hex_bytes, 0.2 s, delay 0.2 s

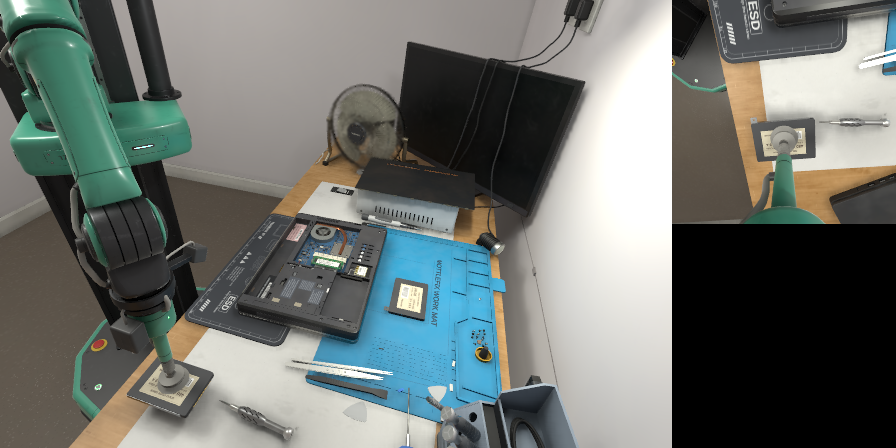R -228 509 301, -3 100 -4, 95 1 -31, 0. Camera 548, 2 57 82, 100 -3 0

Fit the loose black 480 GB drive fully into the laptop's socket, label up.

7FE8037F9800800800FFF
